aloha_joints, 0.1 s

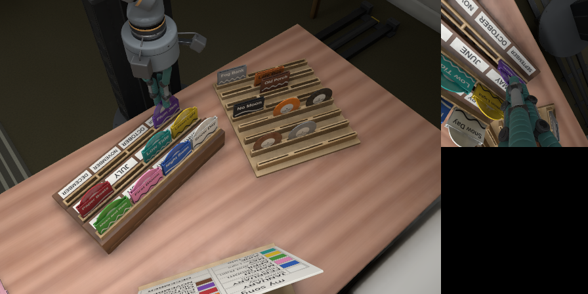R joints 46 -30 41 139 17 0 46, 409 -180 102, 0 0 -100, -98 -19 0, 6. Torso joints 859. Base. Camera 922 -416 764, -43 33 -84, 61 79 0
[0.797, -0.523, 0.713, 2.428, 0.296, 0.007, 0.808, 0.05, 0.859, 0.000, 0.000, 0.000]

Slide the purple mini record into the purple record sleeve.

[0.933, -0.725, 0.763, 2.366, 0.345, 0.018, 0.820, 0.03, 0.858, 0.000, 0.000, 0.000]
